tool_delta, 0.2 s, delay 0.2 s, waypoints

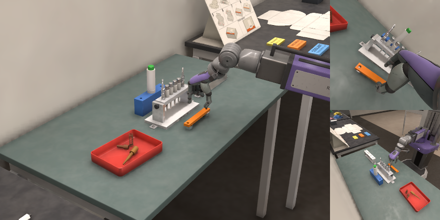R 117 743 1474, 1 100 1, -82 0 57, 30, tips 15 15 122, 16 83 123, 6 36 87, -9 32 78, -18 32 70. Base. Camera 824, 0 47 89, 100 0 0

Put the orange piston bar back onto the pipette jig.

R500499527500501500487t500508500i499488500m500500501r500499499l500500500 B500500500
